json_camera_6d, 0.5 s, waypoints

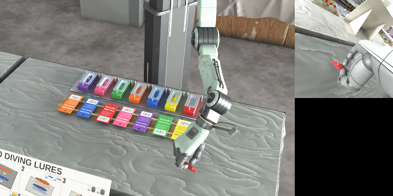R 144 247 1421, -7 79 60, -80 32 -51, 3, tips 22 39 129, 24 69 131, 8 54 77, -14 51 69. Base. Camera 1113, 2 -78 -62
{"arm": {"position": [0.144, 0.247, 1.421], "rotation": [0.599, 0.518, -0.610, -0.798, 0.318, -0.513], "gripper": 0.003, "thumb": [0.022, 0.039, 0.129], "index": [0.024, 0.069, 0.131], "middle": [0.008, 0.054, 0.077], "ring": [-0.014, 0.051, 0.069]}, "base": [0.000, 0.000, 0.000]}

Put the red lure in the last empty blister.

{"arm": {"position": [0.140, 0.175, 1.454], "rotation": [0.874, 0.380, -0.302, -0.469, 0.500, -0.728], "gripper": 0.000, "thumb": [0.022, 0.044, 0.127], "index": [0.025, 0.064, 0.129], "middle": [0.008, 0.053, 0.077], "ring": [-0.014, 0.051, 0.069]}, "base": [0.000, 0.000, 0.000]}
